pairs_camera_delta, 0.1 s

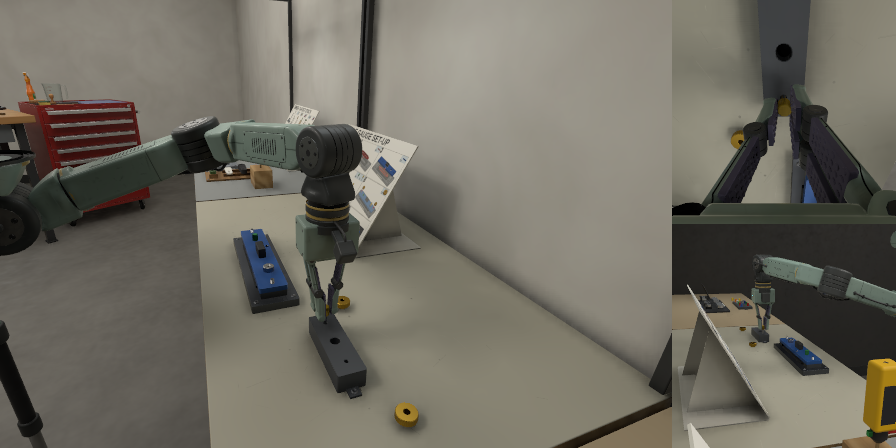R -17 128 588, -3 93 37, -94 11 -34, 11. Camera 1206, 2 -93 -37

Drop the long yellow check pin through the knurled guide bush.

position x=+1 y=-19 z=-7 rotation rx=-0.1 ry=+0.0 rz=+0.0 grip=-11
